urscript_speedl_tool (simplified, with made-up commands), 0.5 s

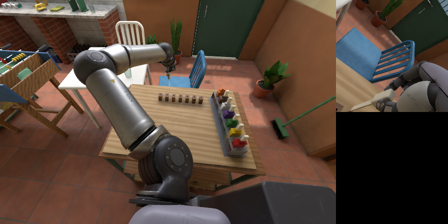R 7 428 603, 1 100 1, 33 -1 94, 5, tips 13 27 104, 14 52 105, 5 37 54, -8 34 49. Base. Head -85 52. Camera 1418, 0 79 61, 100 0 0

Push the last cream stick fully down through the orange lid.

speedl(in_tool([-0.134, 0.066, -0.029, -0.05, -0.08, 0.68]), a=5)
rq_move(255)
set_thumb([0.000, 0.000, 0.000])
set_index([0.000, 0.000, 0.000])
set_middle([0.000, 0.002, -0.001])
set_ring([0.000, 0.002, -0.002])
set_base([0.000, 0.000, 0.000])
set_head([0.00, 0.00])
